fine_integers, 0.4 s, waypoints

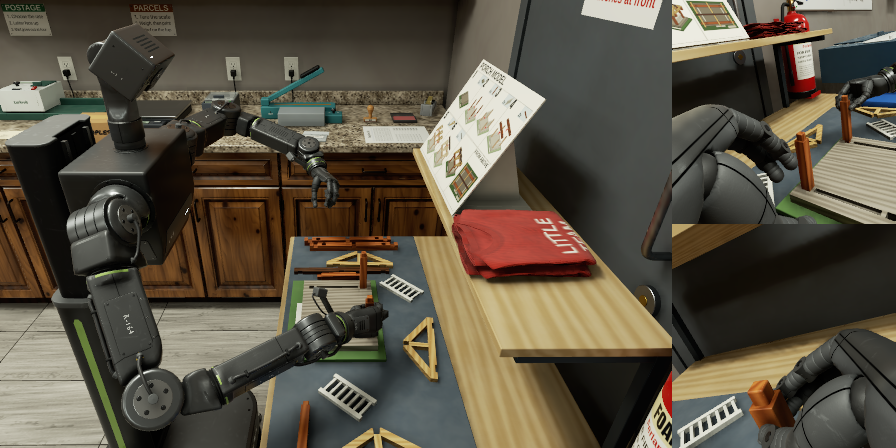R 558 -112 135, 12 89 -43, 99 -9 9, 14, tips 12 28 104, 17 54 107, 4 54 105, -8 34 56, -18 33 50. L 443 256 207, -13 -64 -76, -77 55 -32, 34, tips 12 -16 104, 20 -63 105, 5 -63 105, -8 -33 55, -18 -33 50. Base. Camera 481 -918 812, 0 87 -50, 100 0 0
55833,-11159,13471,-15906,-15340,-10925,1369,1235,2756,10363,1662,5410,10672,353,5360,10491,-802,3356,5581,-1814,3266,4985,44330,25598,20698,10740,-23868,7840,3422,1234,-1633,10419,2031,-6318,10506,489,-6312,10524,-818,-3340,5539,-1827,-3261,4972,0,0,0

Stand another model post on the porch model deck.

55833,-11194,13453,-15921,-15329,-10896,1611,1243,2586,10387,1665,5583,10661,352,5539,10516,-807,3365,5524,-1766,3327,5042,44359,25566,20695,10741,-23866,7835,3403,1196,-1579,10502,2073,-6295,10505,491,-6317,10520,-852,-3364,5531,-1814,-3262,4966,-3,-4,2
